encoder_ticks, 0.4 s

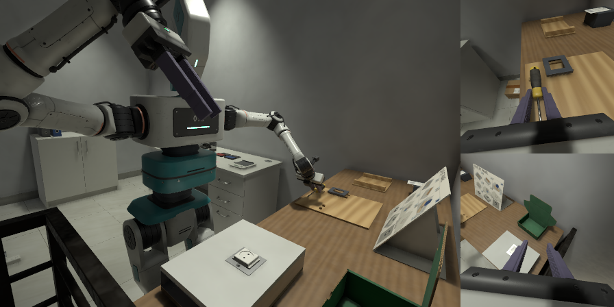R joints 109 62 -59 108 -79 94 21, 472 -243 1277, 55 32 -77, 50 -87 0, 50. L joints 85 82 -122 100 -144 81 131, 339 671 846, 0 76 -65, 100 0 0, 26. Torso joints 389. Base. Camera 784 -521 1296, -66 72 -23, 73 68 4
3285,2754,1373,3271,1144,3119,2291,50,3010,2977,657,3190,405,2965,3539,26,389,0,0,2048

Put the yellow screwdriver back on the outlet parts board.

3284,2753,1372,3271,1144,3119,2291,50,2994,2968,652,3177,405,2951,3555,0,389,0,0,2048
